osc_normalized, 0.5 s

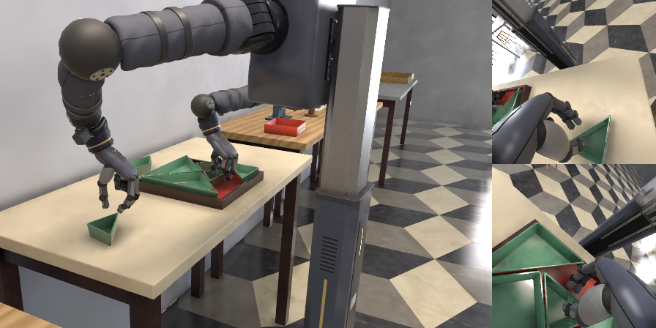R 304 -73 47, 22 4 -98, -97 -14 -22, 20, tips 15 29 124, 24 64 125, 7 64 125, -10 41 64, -22 39 58. L 330 350 81, 18 14 -97, 77 60 23, 19, tips 15 -30 124, 24 -64 125, 6 -64 125, -10 -41 66, -21 -39 60. Base. Camera -399 1044 491, 46 -84 -29, -87 -49 4

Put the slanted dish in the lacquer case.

[0.345, 0.046, 0.321, 0.000, -0.051, -0.040, 0.58, 0.000, 0.000, 0.000, 0.000, 0.000, 0.000, 0.000, 0.000, 0.000, 0.000, 0.000, 0.009, 0.005, -0.002, 0.007, 0.000, 0.000, 0.000, 0.000, 0.000, 0.000, 0.58, 0.000, 0.000, 0.000, 0.000, 0.000, 0.000, 0.000, 0.000, 0.000, 0.000, 0.000, 0.000, 0.000, 0.000, 0.000, 0.000, 0.000, 0.000]
